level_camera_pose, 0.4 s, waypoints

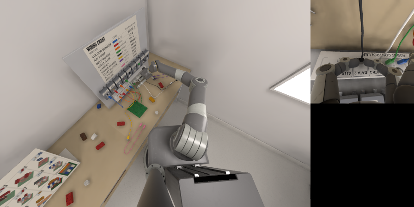R -151 844 758, -57 79 23, -46 -8 -88, 9, tips 0 -19 158, 30 126 155, 0 13 161, -30 112 167. Base. Head -4 62. Camera 923, 0 88 47, 100 0 0
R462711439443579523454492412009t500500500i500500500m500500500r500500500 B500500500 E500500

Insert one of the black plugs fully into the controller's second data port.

R461711439443579523454492412000t500509495m500487492r500506495 E501500
